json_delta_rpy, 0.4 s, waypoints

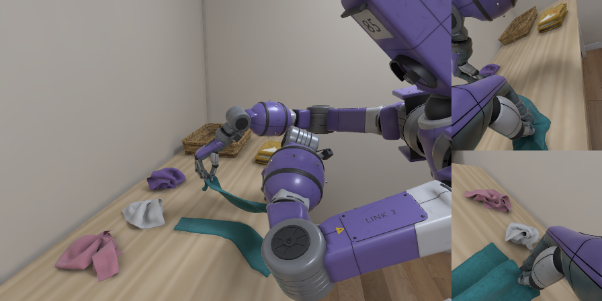R 660 -223 942, 0 0 -100, 97 24 0, 0, tips 15 37 125, 19 51 126, 4 52 126, -13 47 122. L 414 -107 941, 0 0 -100, -59 81 0, 0, tips 13 -37 125, 18 -51 126, 5 -50 126, -12 -47 121. Base. Camera 354 653 1333, 25 -92 -30, -97 -26 -3

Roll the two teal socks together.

{"right": {"position": {"x": 10.2, "y": 22.0, "z": -31.1}, "thumb": {"thumb_x": 1.6, "thumb_y": 21.1, "thumb_z": -7.9}, "index": {"index_x": 0.1, "index_y": -12.1, "index_z": -4.8}, "middle": {"middle_x": 0.5, "middle_y": -6.0, "middle_z": -3.4}, "ring": {"ring_x": 0.0, "ring_y": 0.3, "ring_z": 0.0}}, "left": {"position": {"x": 9.4, "y": 22.2, "z": -31.4}, "rotation": {"roll": 0.0, "pitch": 0.0, "yaw": -0.1}, "thumb": {"thumb_x": 3.4, "thumb_y": -21.8, "thumb_z": -7.8}, "index": {"index_x": 1.3, "index_y": 14.0, "index_z": -4.7}, "middle": {"middle_x": -0.2, "middle_y": 5.8, "middle_z": -2.8}, "ring": {"ring_x": 0.0, "ring_y": 0.1, "ring_z": 0.0}}, "base": {"forward": 0.2, "left": 0.0, "turn_left": 0.0}}
